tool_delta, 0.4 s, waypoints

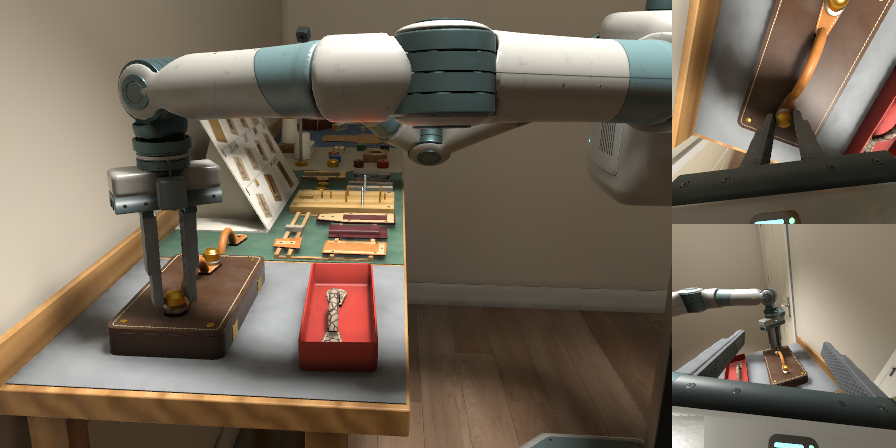R -122 115 1198, -35 7 -93, -90 26 36, 128. L -209 332 790, 0 100 0, 90 0 44, 31. Base. Camera 398, 0 29 96, 100 0 0

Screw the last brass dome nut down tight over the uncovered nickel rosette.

R500500500 L500501501500500490485 B500500500
